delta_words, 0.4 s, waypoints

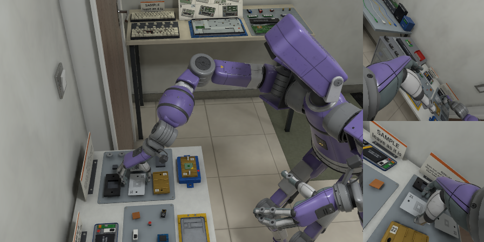R -165 995 909, 0 100 0, -100 0 -3, 63, tips 15 8 125, 23 86 126, 6 86 125, -10 40 66. L 207 687 581, -65 31 69, 62 -31 72, 96, tips 15 12 123, 21 -106 124, 4 -106 125, -13 -107 122. Base. Camera 1029, 0 63 78, 100 1 0

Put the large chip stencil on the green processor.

R down 23 tipleft 1 open 1t500500500i500500500m500500500r500500500 B500500500
